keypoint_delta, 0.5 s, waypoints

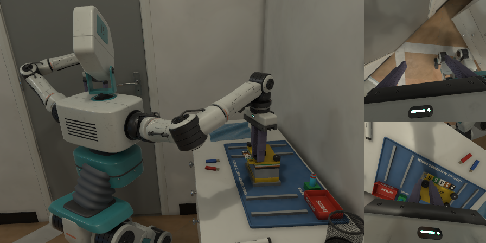R 233 489 884, 0 100 0, -32 0 95, 23. L -487 453 1522, 0 100 0, 86 0 -52, 128. Base. Camera 610, -2 37 93, 100 6 0

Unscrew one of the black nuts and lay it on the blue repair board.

R500473490483499503518499496 L500500500 B500500500
